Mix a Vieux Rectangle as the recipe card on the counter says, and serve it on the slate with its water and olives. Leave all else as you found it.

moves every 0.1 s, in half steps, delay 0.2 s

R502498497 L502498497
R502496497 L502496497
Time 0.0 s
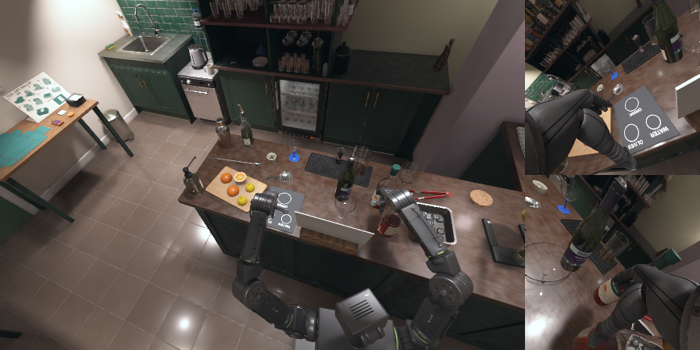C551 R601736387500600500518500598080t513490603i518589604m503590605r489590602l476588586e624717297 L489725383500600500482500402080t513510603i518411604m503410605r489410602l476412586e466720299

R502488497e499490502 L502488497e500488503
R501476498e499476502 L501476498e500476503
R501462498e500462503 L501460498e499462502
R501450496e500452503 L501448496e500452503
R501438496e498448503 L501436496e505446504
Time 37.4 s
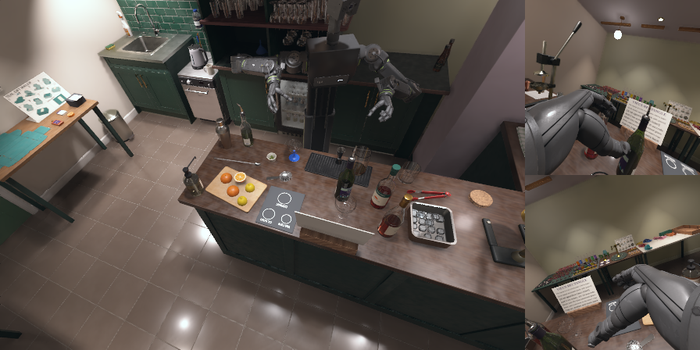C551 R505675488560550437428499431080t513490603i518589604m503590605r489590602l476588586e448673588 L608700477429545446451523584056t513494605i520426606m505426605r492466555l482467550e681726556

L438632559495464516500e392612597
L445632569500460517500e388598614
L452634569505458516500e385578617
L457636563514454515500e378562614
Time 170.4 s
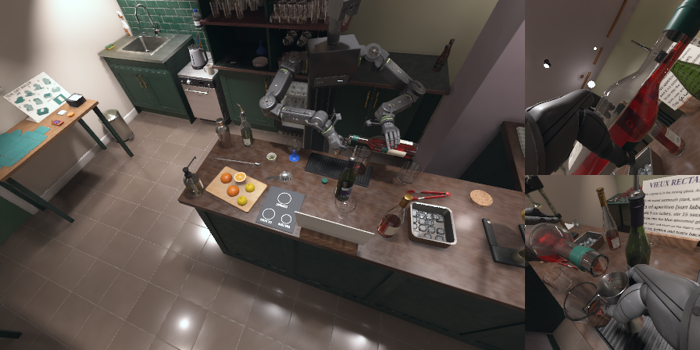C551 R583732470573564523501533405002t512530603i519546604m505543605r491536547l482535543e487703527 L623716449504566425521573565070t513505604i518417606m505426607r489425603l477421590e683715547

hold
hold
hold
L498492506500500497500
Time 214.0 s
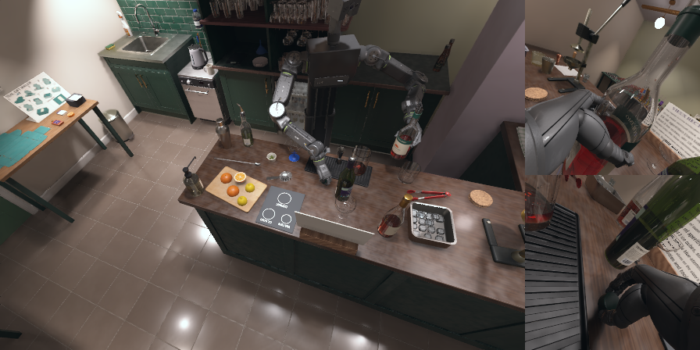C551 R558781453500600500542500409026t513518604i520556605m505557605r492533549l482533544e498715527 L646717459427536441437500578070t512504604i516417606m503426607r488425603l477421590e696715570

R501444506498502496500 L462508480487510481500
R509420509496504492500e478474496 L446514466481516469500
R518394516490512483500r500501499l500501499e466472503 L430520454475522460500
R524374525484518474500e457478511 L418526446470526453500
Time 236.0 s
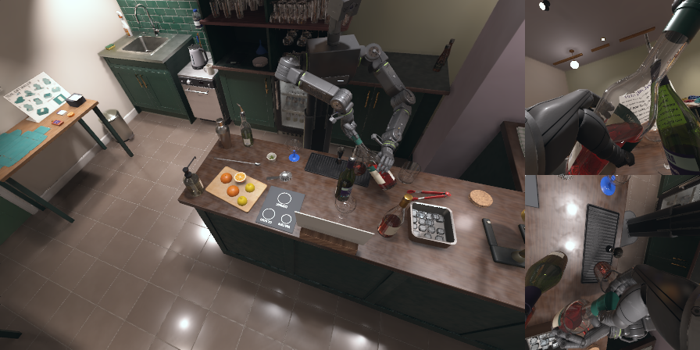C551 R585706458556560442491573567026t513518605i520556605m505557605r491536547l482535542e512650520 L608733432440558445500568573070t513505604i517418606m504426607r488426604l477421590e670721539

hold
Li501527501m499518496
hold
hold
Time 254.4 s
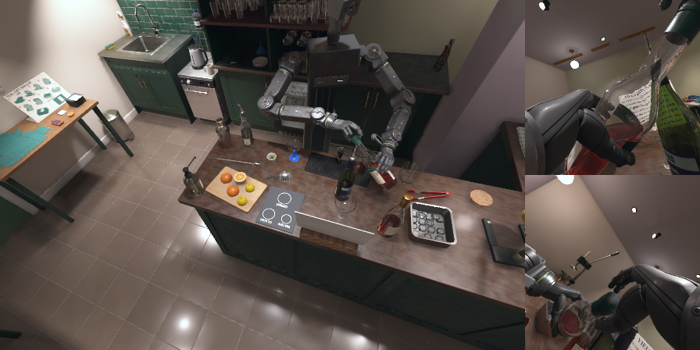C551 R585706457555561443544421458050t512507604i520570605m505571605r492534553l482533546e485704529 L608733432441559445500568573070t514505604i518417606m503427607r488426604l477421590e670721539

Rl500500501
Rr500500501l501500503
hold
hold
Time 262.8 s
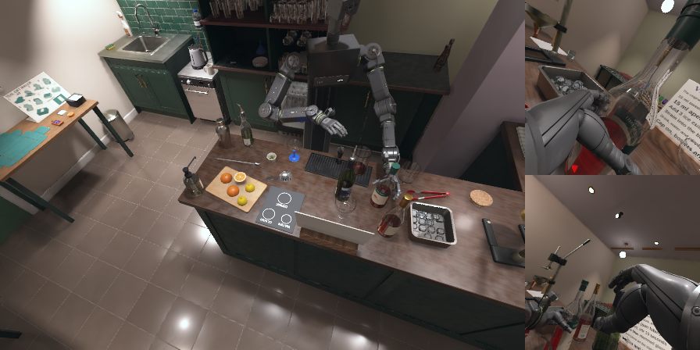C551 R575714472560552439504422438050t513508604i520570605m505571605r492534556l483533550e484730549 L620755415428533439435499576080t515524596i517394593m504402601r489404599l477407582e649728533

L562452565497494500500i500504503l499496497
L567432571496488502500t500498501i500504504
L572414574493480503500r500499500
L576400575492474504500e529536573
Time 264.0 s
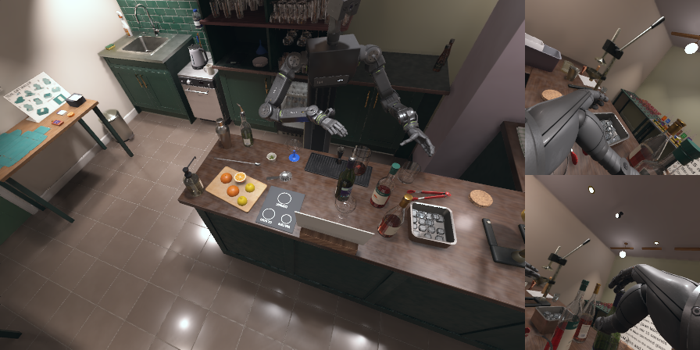C551 R576714472560552439504422438050t513508604i520570605m505571605r492534556l483533550e485730548 L656716446450525417414500551080t513523596i518398597m503398598r489398595l476402578e668740562

hold
hold
hold
hold
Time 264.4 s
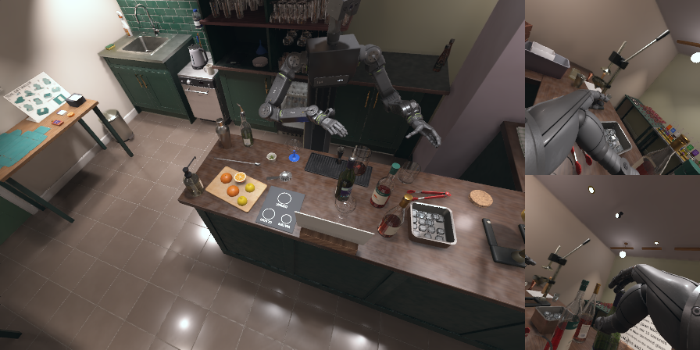C551 R576714472560552439504422438050t513508604i520570605m505571605r492534556l483533550e485730548 L659711449454523414412501547080t513523596i518398597m503398598r489398595l476402578e668740562

hold
L499500502
R499500502 L500502500
hold
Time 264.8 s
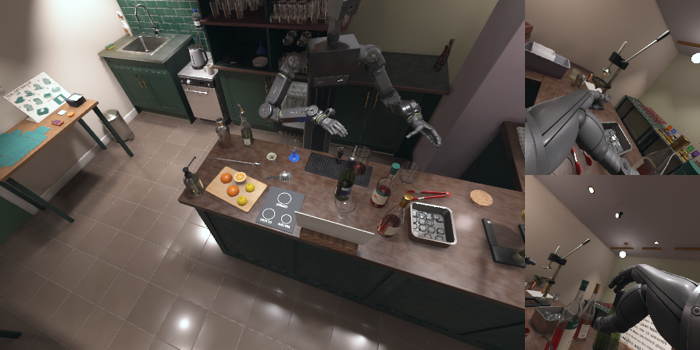C551 R576714472560552439504422438050t513508604i520570605m505571605r492534556l483533550e485730548 L659711449454523414412501547080t513523596i518398597m503398598r489398595l476402578e668740562

hold
hold
hold
R498498503
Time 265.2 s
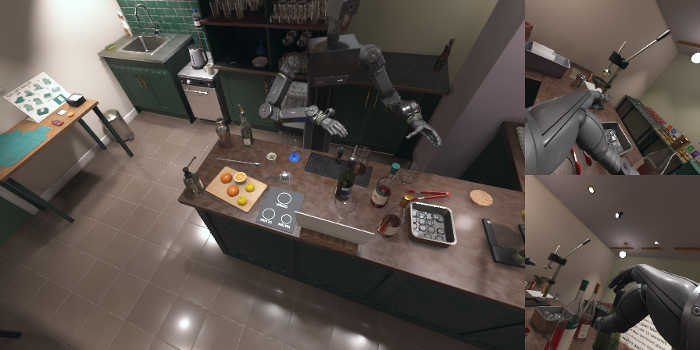C551 R576715472560552439504422438050t513508604i520570605m505571605r492534556l483533550e485730548 L659712448454523414412501547080t513523596i518398597m503398598r489398595l476402578e668740562

B500503497
B501509492
L500498503 B501517486
B501523481
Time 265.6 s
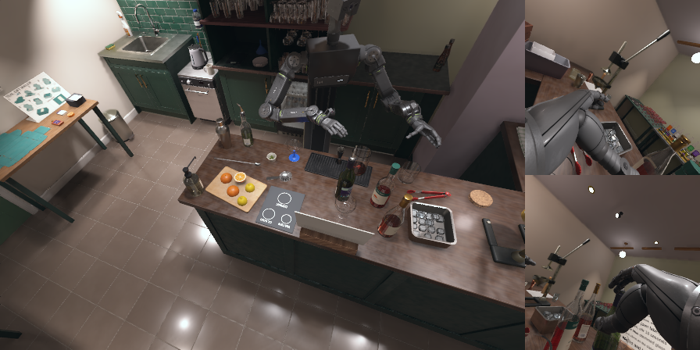C551 R575714472559552438504422438050t513508604i520570605m505571605r492534556l483533550e485730549 L659711448454523414412501548080t513523596i518398597m503398598r489398595l476402578e669740561

B502530475
B503536470
B503541465
B504546460
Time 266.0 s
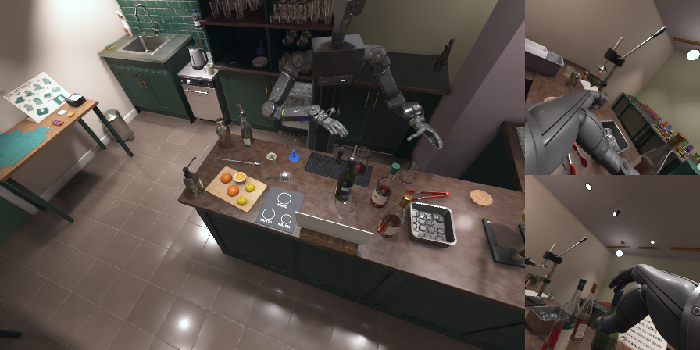C551 R577714472555552435500422438050t513508604i520570605m505571605r492534556l483533550e494730555 L659711443449523417415501553080t513523596i518398597m503398598r489398595l476402578e677740554

B505551456
B505555453
B505558450
B506561447
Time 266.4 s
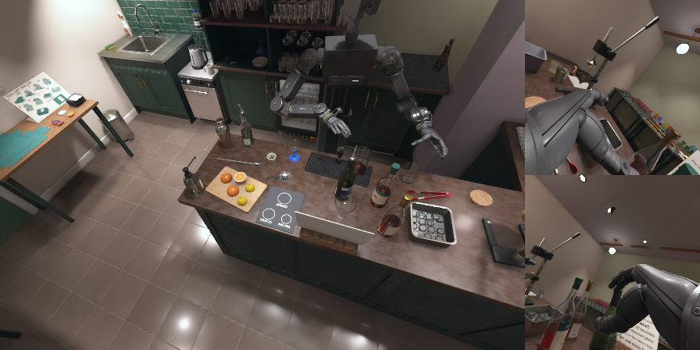C551 R581714471547552429492422438050t513508604i520570605m505571605r492534556l483533550e509730564 L659711432439523424422501563080t513523596i518398597m503398598r489398595l476402578e691740539

B506564445
B506566444
B507566443
B507566443
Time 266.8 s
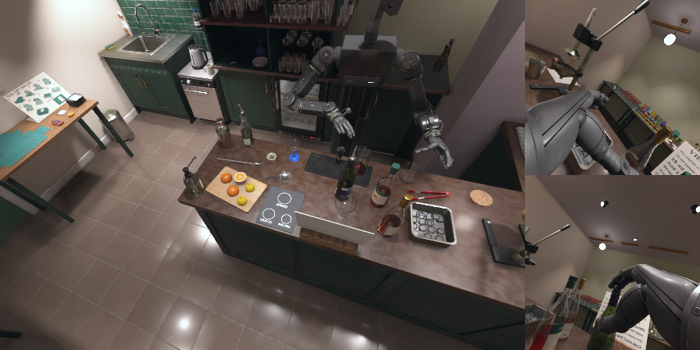C551 R586714469535552422483422440050t513508604i520570605m505571605r492534556l483533550e530730572 L657711418428523435433501574080t513523596i518398597m503398598r489398595l476402578e705740518

B507566444
R499500502498500499500 B506565445
Re498496499 B506562446
B506560448
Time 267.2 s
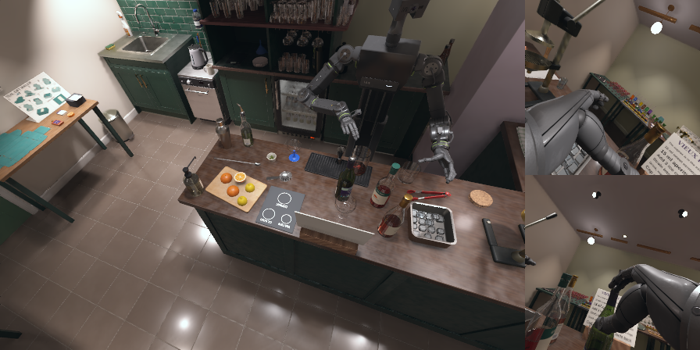C551 R591714465521552417473422444050t513508604i520570605m505571605r492534556l483533550e553730577 L652711403418523448447500585080t513523596i518398597m503398598r489398595l476402578e717740494

B506557451
B505553455
B504548459
B503543463
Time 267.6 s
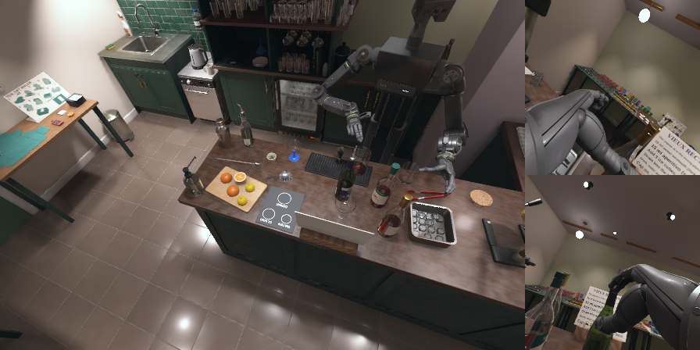C551 R595715461509551415465422449050t513508604i520570605m505571605r492534556l483533550e573730578 L646712391411523461460500592080t513523596i518398597m503398598r489398595l476402578e723740472

B503538467
B502532472
B502526478
B501519484
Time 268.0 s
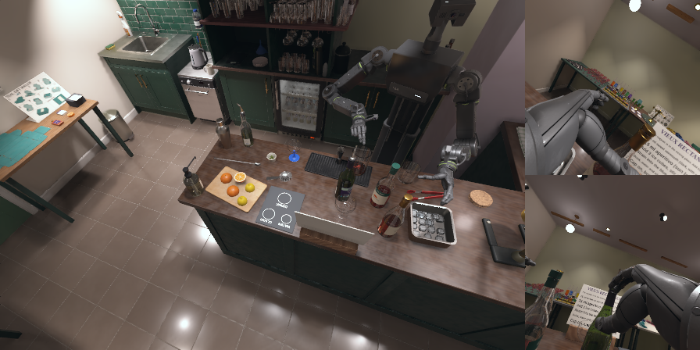C551 R597714459500551414459422453050t513508604i520570605m505571605r492534556l483533550e587730577 L640712383407523471470500595080t513523596i518398597m503398598r489398595l476402578e725740457

B501512489
B500505495
hold
R498498506
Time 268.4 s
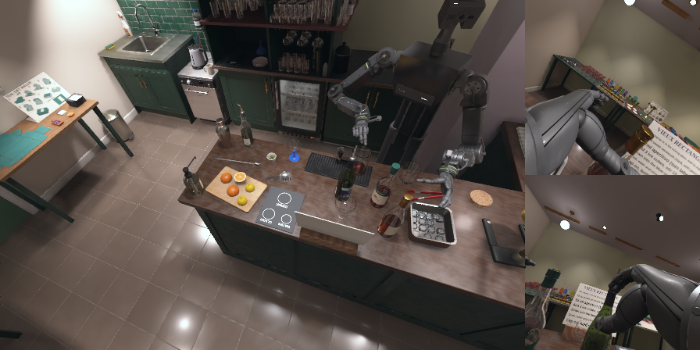C551 R598715457496551414457422455050t513508604i520570605m505571605r492534556l483533550e591730577 L637712380406523475475500597080t513523596i518398597m503398598r489398595l476402578e726740452

hold
hold
hold
hold
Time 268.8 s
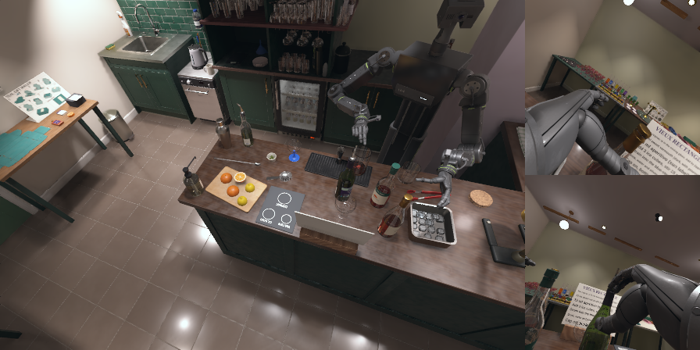C551 R597714458496551414457422455050t513508604i520570605m505571605r492534556l483533550e591730577 L637711381406523475474501597080t513523596i518398597m503398598r489398595l476402578e726740452

Ri500502500
Rt500491500i500511498m500506499r500500503
Rt500477496i499525493m499519496r498506522l500499510
Rt499468491i498533487m499531491r497533540l497514532
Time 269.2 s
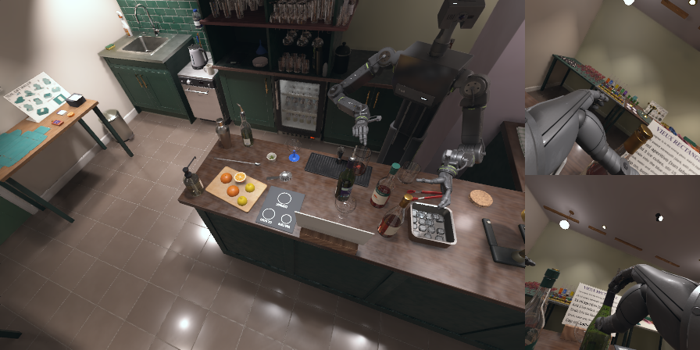C551 R598714458496551414457422455051t513507604i520572605m505571605r492534556l483533550e591730577 L637712381406523475474500597080t513523596i518398597m503398598r489398595l476402578e726740452

Rt499471485i498528486m498529489r497562533l493548534
Rt500482488m499522489r501567512l490571509
Rr498547493
Rl498527484
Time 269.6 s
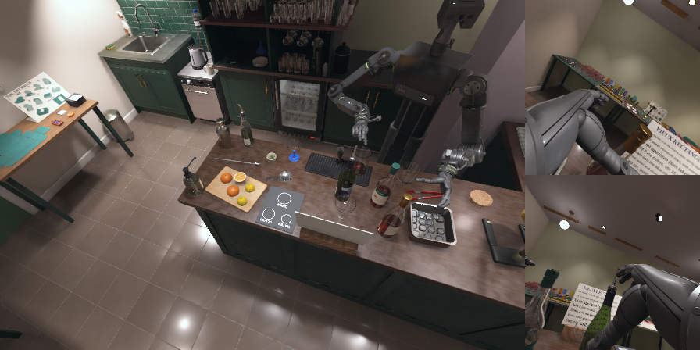C551 R597714458496551414457422455080t512478596i518606592m504602596r490576598l478560588e591730577 L637711381406523475474500597080t513523596i518398597m503398598r489398595l476402578e726740452

Rt500498497i500501500r499509495l501509491
hold
Rl501502498
Rl500501499
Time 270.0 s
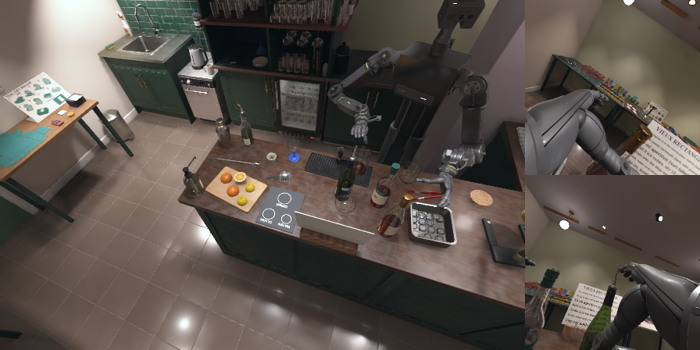C551 R597714458496551414457422455080t512469589i518610589m504610591r489610589l474604571e591730577 L637711381406523475474501597080t513523596i518398597m503398598r489398595l476402578e726740452

hold
hold
hold
hold
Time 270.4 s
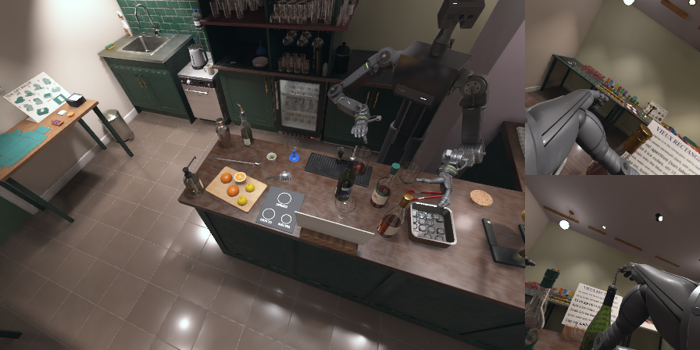C551 R597714458496551414457422455080t512469589i518610590m504610591r489611588l474606569e591730577 L637711381406523475474500597080t513523596i518398597m503398598r489398595l476402578e726740452

hold
hold
hold
R507502507499504494500t500501501i500499501m500499501r500499501l500499502
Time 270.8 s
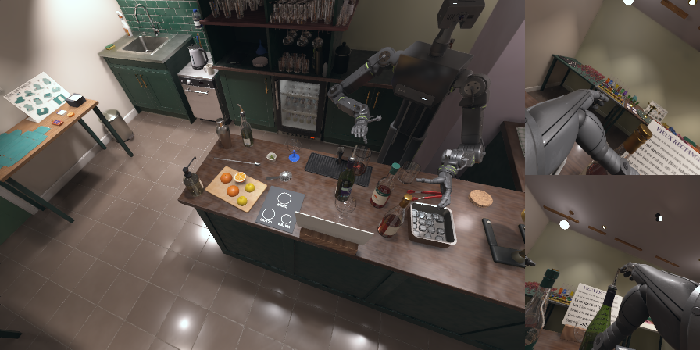C551 R597714458496551414457422455080t512469589i518610590m504610591r489611588l474606569e591730577 L637711381406523475474500597080t513523596i518398597m503398598r489398595l476402578e726740452

R511508515498510489500t500502502r500496503l501497504
R524522532498518476500t500507505i500496503m500498501
R535536550495526466500t500502503i500498501
R543556573490534456500t500505504i500496503m500498501e600578546
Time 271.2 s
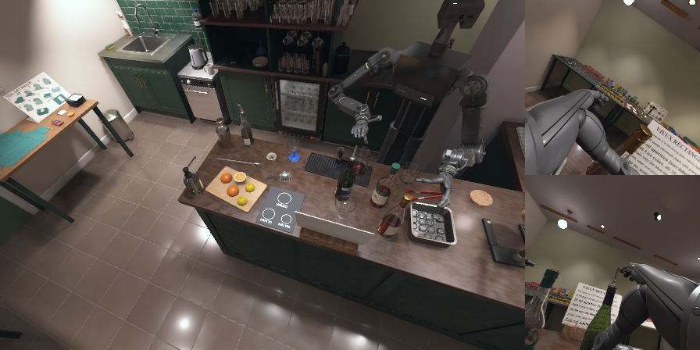C551 R598715459495551414453423457080t512470590i518609591m504609592r489608590l474604572e594733577 L637712381406523475474500597080t513523596i518398597m503398598r489398595l476402578e726740452

R544572589485540449500t500498499i500499501m500499502e626582564
R542586599480542446500t500501501i500498502m500499501e644574580
R538596597477542446500t500509505i500494503m500496502e654558584
R533602588476542445500t500499500i500501500m500499501e651540578
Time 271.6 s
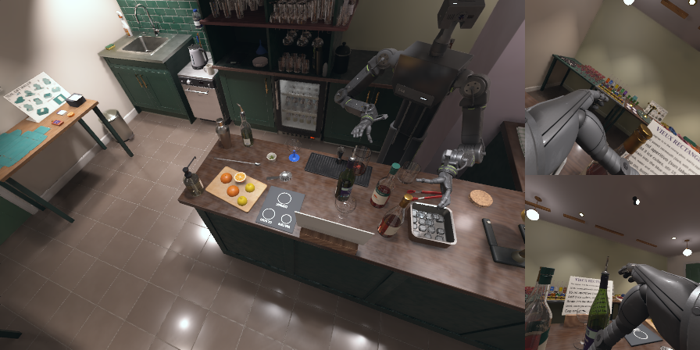C551 R605725470491547412428436473080t512474593i518606593m504608593r489607591l475603573e613746587 L637711381406523475475500597080t513523596i518398597m503398598r489398595l476402578e726740452

R526604576476540445500t500497498i500502499e642526563
R519604559476540445500e627516540
R512602541476538445500e610514515
R506592519479538448500e591512487
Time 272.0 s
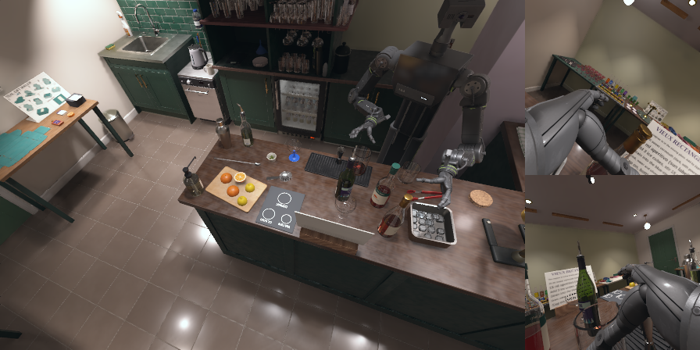C551 R610741484484538409408461499080t512474594i518606594m504606595r489607591l475603573e637751598 L637711381406523475475501597080t513523596i518398597m503398598r489398595l476402578e726740452

R500580503481534451500
R497558493488526462500
R497538490493518473500
R499520494496510485500
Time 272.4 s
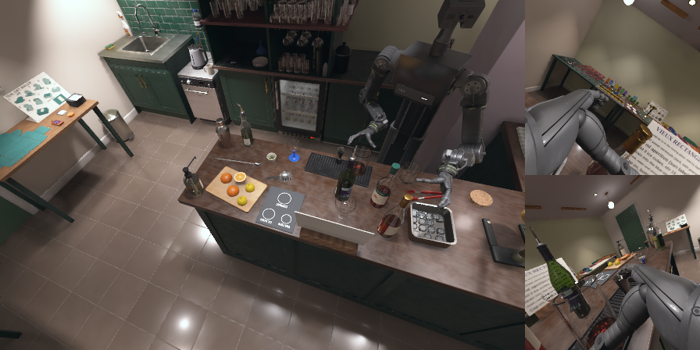C551 R610756487475533409403490523080t512473593i518606593m504607595r489607591l475603573e650753595 L637711381406523475474500597080t513523596i518398597m503398598r489398595l476402578e726740452

hold
hold
hold
hold
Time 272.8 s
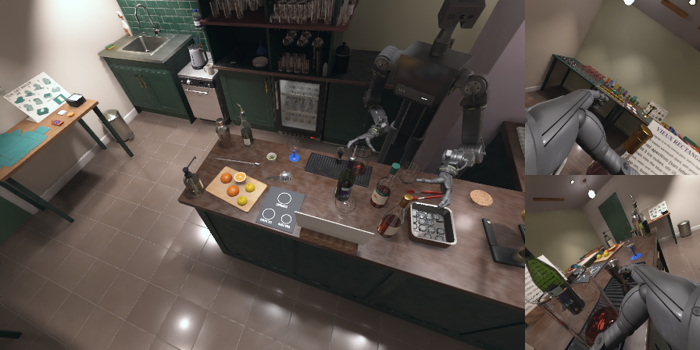C551 R610760486473533409404500529080t512473593i518606593m504607595r489607591l475603573e653754593 L637712380406523475474500597080t513523596i518398597m503398598r489398595l476402578e726740452

hold
R499498502
R498498503
hold
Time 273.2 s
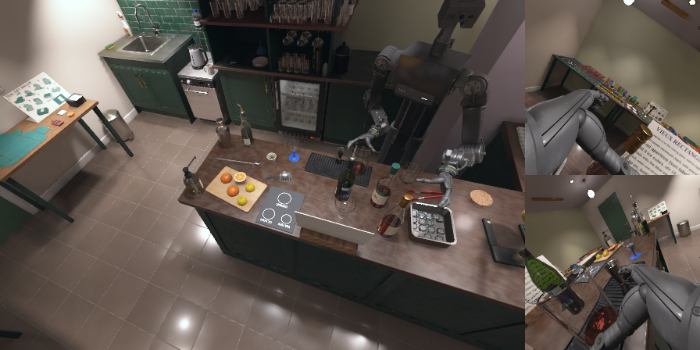C551 R610760486473533409404500529080t512473593i518606593m504607595r489607591l475603573e652754593 L637712381406523475474500597080t513523596i518398597m503398598r489398595l476402578e726740452

hold
hold
hold
hold
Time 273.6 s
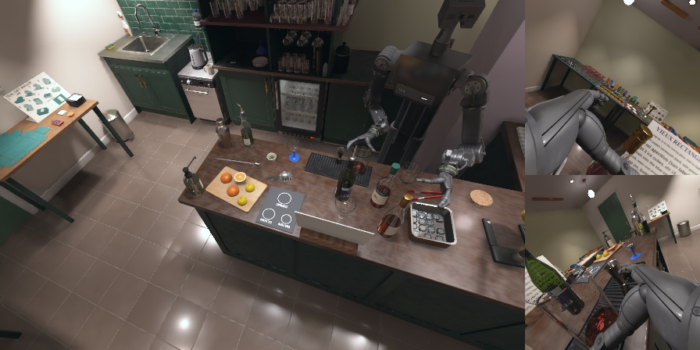C551 R610760486473533409404500529080t512473593i518606593m504607595r489607591l475603573e652754593 L637712381406523475474500597080t513523596i518398597m503398598r489398595l476402578e726740452

hold
hold
hold
hold
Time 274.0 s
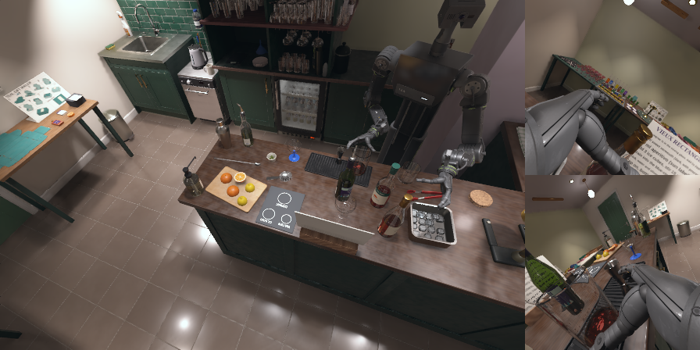C551 R610760486473533409404500529080t512473593i518606593m504607595r489607591l475603573e652754593 L637712380406523475474500597080t513523596i518398597m503398598r489398595l476402578e726740452

R495504489
R492510474
R484518451
R480522436
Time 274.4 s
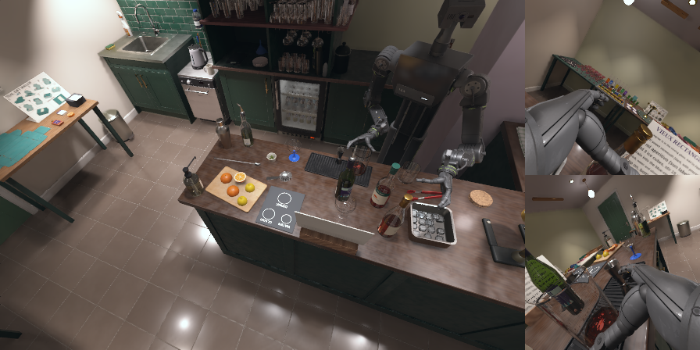C551 R609760485473533409404500529080t512473593i518606593m504607595r489607591l475603573e652754591 L637711381406523475474500597080t513523596i518398597m503398598r489398595l476402578e726740452

R479522433
R482520443t500503502i500496503m500497502r500498502l501497503e483506441
R487516456t500505503i500494504m500495504r500495504l501495505
R491510469i500494504m500495504
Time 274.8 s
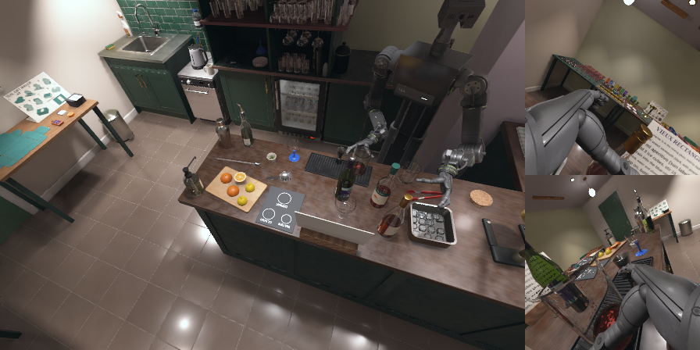C551 R606764474473532409404500529080t512473593i518606593m504606595r489607591l475602573e650756580 L637712380406523475474500597080t513523596i518398597m503398598r489398595l476402578e726740452

R494506481t500503502i500494504m500495504r500495504l501496504
Rt500497498i500495503m500494503r500495503l501496503
Rt500497498i500495503m500494503r500495503l500496504
Ri500495503m500494503r500494503l500495504
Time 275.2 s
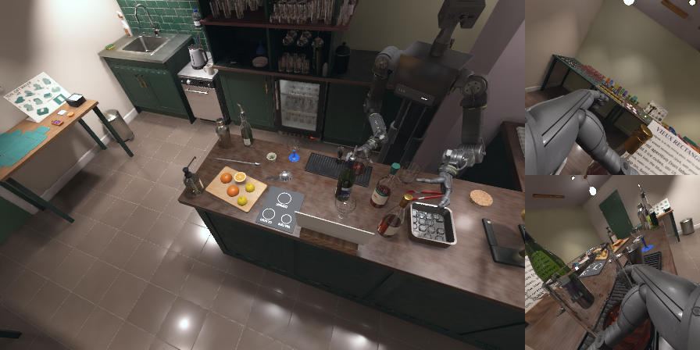C551 R605766469473533409404500529080t513476595i518599599m504600599r489601596l476597579e649756576 L638711381406523475474500597080t513523596i518398597m503398598r489398595l476402578e726740452

Rm500495503r500495503l500495504
Ri500496503m500496503r500496503
Rm500496502r500496502l500494504
Ri500500499m500495502r500495502l500495503
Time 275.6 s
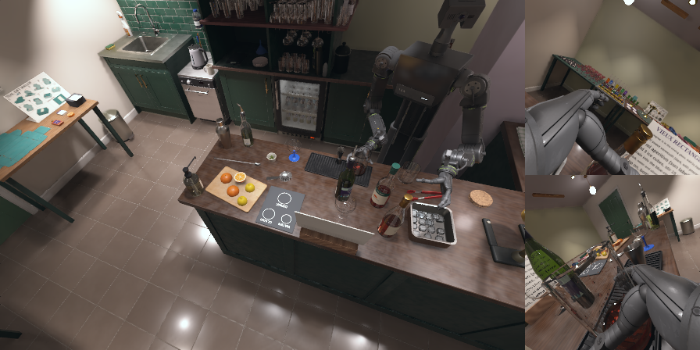C551 R604766469473533410404500529080t512473593i517594602m504593603r489594599l476591584e649756575 L637712380406523475474500597080t513523596i518398597m503398598r489398595l476402578e726740452

Rm500495501r500495501
Rm499495501l500498501
Rm499495500r500494501
Rm500495500r500494501
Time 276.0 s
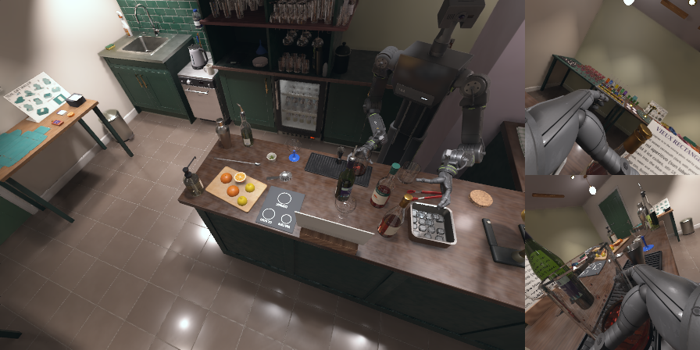C551 R604766469473533409404500529080t512473593i518594602m504588605r490589602l476585587e649756576 L637711381406523475474501597080t513523596i518398597m503398598r489398595l476402578e726740452

Ri500498501m500501500
Rt501513507i500487504m500497500r500498500l500498501
Rt501527512i500479506m500491501r500496500
Rt502538513i499474505m500486500r500494501
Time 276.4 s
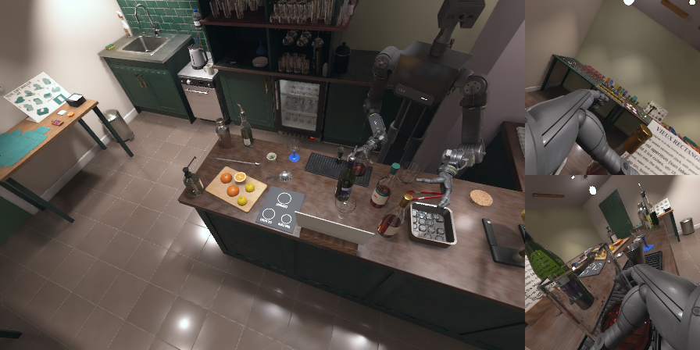C551 R604766469473533409404500529080t512472593i518593603m503586605r490584602l476585587e649756576 L637711381406523475474500597080t513523596i518398597m503398598r489398595l476402578e726740452

Rt501529510i499482504m500488500r500493501
Rt502528507i499481503m500486499r500492501l500498501
Rt502528506i499481503m500485499
Rt501528505i499478503
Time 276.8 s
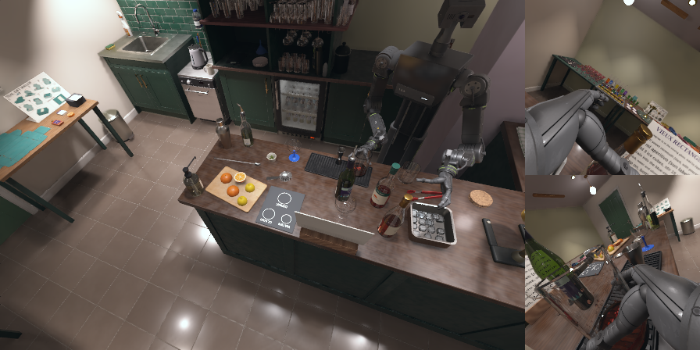C551 R604766469473533409404500529080t512484600i518585605m503583606r489581603l476583588e649756575 L638711381406523475474500597080t513523596i518398597m503398598r489398595l476402578e726740452

Rt499529504 Lt500499501i501502501m500501500r500502501
Rt497530504i499477502m501484499r501493500 Lt501496504i501506504m501504503r500516504l500506504
Lt501492505i502510506m501508505r500553495l502534511
Rt496530504i500476503m501483499r501492500 Lt502490505i502510505m502510506r502564472l505559496
